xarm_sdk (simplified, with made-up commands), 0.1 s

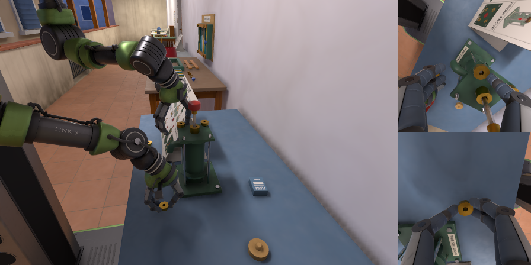R 366 -134 765, 0 0 -100, -100 2 0, 18, tips 0 -19 144, 12 16 145, -12 17 146. L 422 26 948, 0 1 -100, 87 49 0, 74, tips 0 49 145, 12 -42 147, -12 -42 147. Base. Camera 378 -580 1259, 18 86 -49, 98 -20 1
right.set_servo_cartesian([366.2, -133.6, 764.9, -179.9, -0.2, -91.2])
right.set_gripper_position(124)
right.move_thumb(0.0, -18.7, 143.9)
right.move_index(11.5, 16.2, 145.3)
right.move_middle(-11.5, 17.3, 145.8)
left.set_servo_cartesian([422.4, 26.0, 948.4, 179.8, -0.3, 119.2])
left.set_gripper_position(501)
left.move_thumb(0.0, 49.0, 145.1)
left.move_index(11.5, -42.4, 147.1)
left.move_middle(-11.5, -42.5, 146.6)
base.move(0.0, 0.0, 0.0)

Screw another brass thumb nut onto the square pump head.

right.set_servo_cartesian([366.0, -134.5, 764.9, -179.9, -0.1, -91.2])
right.set_gripper_position(23)
right.move_thumb(0.0, 0.4, 136.1)
right.move_index(11.5, -1.5, 137.6)
right.move_middle(-11.5, -1.2, 138.5)
left.set_servo_cartesian([411.8, 4.4, 949.2, 179.8, -0.2, 118.9])
left.set_gripper_position(464)
left.move_thumb(0.0, 42.8, 146.1)
left.move_index(11.5, -42.7, 147.1)
left.move_middle(-11.5, -42.5, 146.4)
base.move(0.2, -0.2, 0.0)
